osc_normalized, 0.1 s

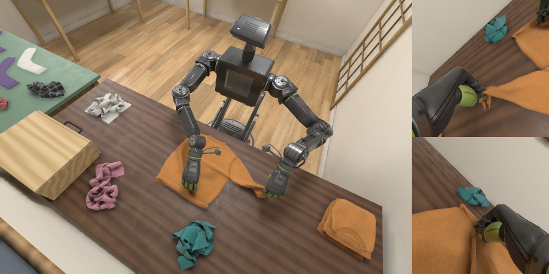R 712 68 30, 35 13 -93, 87 32 37, 0, tips 14 44 124, 22 54 127, 4 43 123, -13 47 121, -27 49 110. L 576 364 87, 0 0 -100, -100 1 0, 0, tips 14 -39 125, 21 -52 126, 5 -50 125, -13 -47 122, -28 -50 110. Base. Camera 955 217 886, -51 -23 -83, -48 88 5

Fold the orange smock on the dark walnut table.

[0.001, 0.008, -0.003, 0.000, 0.000, 0.000, 1.00, -0.003, -0.007, 0.008, 0.000, 0.000, 0.000, 0.000, 0.000, 0.000, 0.000, 0.000, 0.000, 0.000, 0.000, 0.000, 0.000, 0.000, 0.000, 0.000, 0.000, 0.000, 1.00, 0.000, 0.000, 0.000, 0.000, 0.000, 0.000, 0.000, 0.000, 0.000, 0.000, 0.000, 0.000, 0.000, 0.000, 0.000, 0.000, 0.000, 0.000]
